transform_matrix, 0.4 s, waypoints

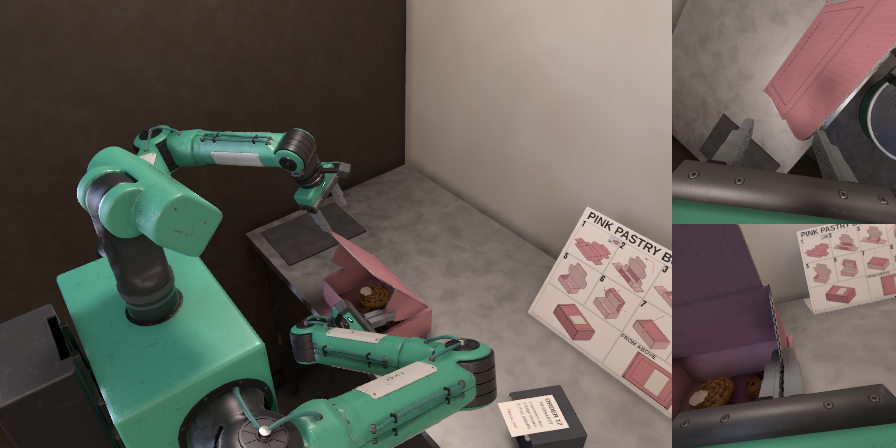R 533 86 121, 98 -5 -18, -6 -100 -2, 2. L 535 297 284, 35 -6 -94, -86 -42 -29, 70. Base. Camera -17 -638 1083, 41 68 -61, 83 -55 -7
right matrix: 0.176 -0.055 0.983 0.533 -0.026 -0.998 -0.051 0.086 0.984 -0.016 -0.177 0.121; gripper: 0.002
left matrix: 0.381 -0.856 0.349 0.535 -0.903 -0.425 -0.056 0.297 0.197 -0.294 -0.935 0.284; gripper: 0.070
base: 0.000 0.000 0.000

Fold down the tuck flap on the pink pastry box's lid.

right matrix: 0.175 -0.057 0.983 0.534 -0.027 -0.998 -0.053 0.086 0.984 -0.017 -0.177 0.121; gripper: 0.000
left matrix: 0.164 -0.965 0.205 0.554 -0.984 -0.174 -0.034 0.244 0.069 -0.196 -0.978 0.293
